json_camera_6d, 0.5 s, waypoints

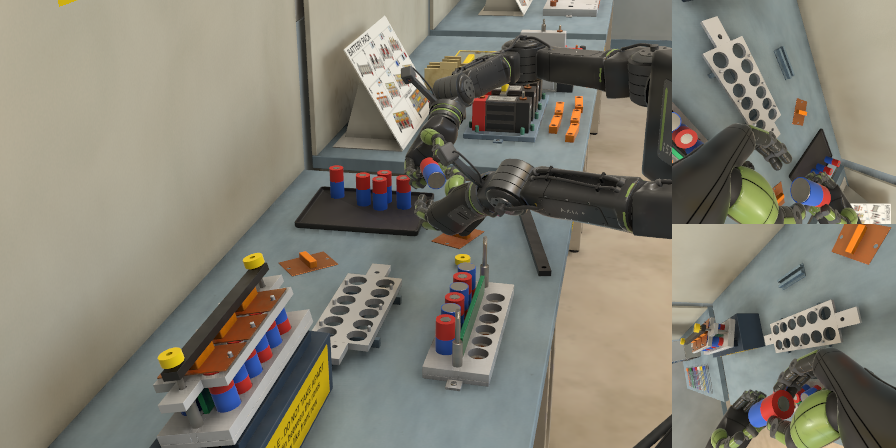R 164 -101 1636, 7 40 -91, -58 76 29, 23, tips 15 29 123, 24 67 125, 7 67 124, -10 42 56, -22 42 51. L 168 -58 1543, -6 -40 91, 58 -76 -29, 46, tips 15 -16 124, 24 -77 125, 7 -77 125, -10 -41 66, -21 -39 60. Base. Camera 822, -4 -91 -40
{"right": {"position": [0.164, -0.101, 1.636], "rotation": [-0.810, -0.514, -0.282, -0.583, 0.760, 0.289], "gripper": 0.023, "thumb": [0.015, 0.029, 0.123], "index": [0.024, 0.067, 0.125], "middle": [0.007, 0.067, 0.124], "ring": [-0.010, 0.042, 0.056], "little": [-0.022, 0.042, 0.051]}, "left": {"position": [0.168, -0.058, 1.543], "rotation": [-0.813, -0.511, -0.280, 0.579, -0.761, -0.292], "gripper": 0.046, "thumb": [0.015, -0.016, 0.124], "index": [0.024, -0.077, 0.125], "middle": [0.007, -0.077, 0.125], "ring": [-0.010, -0.041, 0.066], "little": [-0.021, -0.039, 0.060]}, "base": [0.000, 0.000, 0.000]}

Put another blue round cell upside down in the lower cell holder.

{"right": {"position": [0.164, -0.101, 1.636], "rotation": [-0.810, -0.515, -0.282, -0.583, 0.760, 0.288], "gripper": 0.008, "thumb": [0.018, 0.056, 0.112], "index": [0.022, 0.051, 0.120], "middle": [0.006, 0.052, 0.118], "ring": [-0.011, 0.043, 0.055], "little": [-0.022, 0.042, 0.051]}, "left": {"position": [0.167, -0.074, 1.577], "rotation": [-0.810, -0.502, -0.303, 0.580, -0.764, -0.284], "gripper": 0.033, "thumb": [0.015, -0.026, 0.124], "index": [0.024, -0.068, 0.125], "middle": [0.007, -0.068, 0.125], "ring": [-0.010, -0.041, 0.066], "little": [-0.022, -0.039, 0.059]}, "base": [0.000, 0.000, 0.000]}
